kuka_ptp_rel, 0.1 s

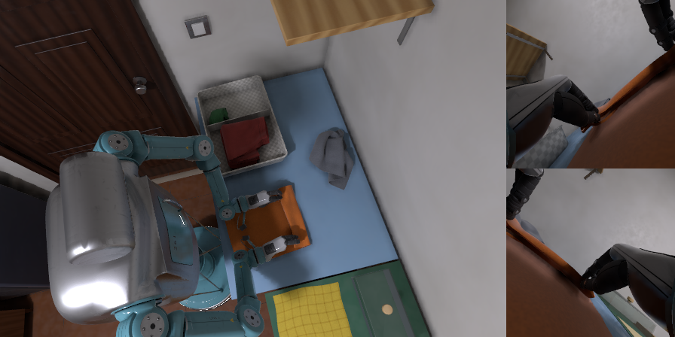R joints 48 20 -115 78 -49 -87 130, 493 -108 833, 80 0 -60, 60 0 80, 0, tips 16 39 125, 21 54 126, 3 50 126. L joints 51 13 -120 74 -42 -90 131, 495 72 833, 80 0 -60, -60 0 -80, 0, tips 14 -37 125, 17 -49 125, 4 -52 126. Torso joints 381. Base. Camera 367 -256 2044, 5 37 -93, 95 -32 -7

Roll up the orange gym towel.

L: PTP_REL {A1 -0.19, A2 -0.05, A3 0.16, A4 -0.38, A5 -0.16, A6 0.24, A7 0.11}
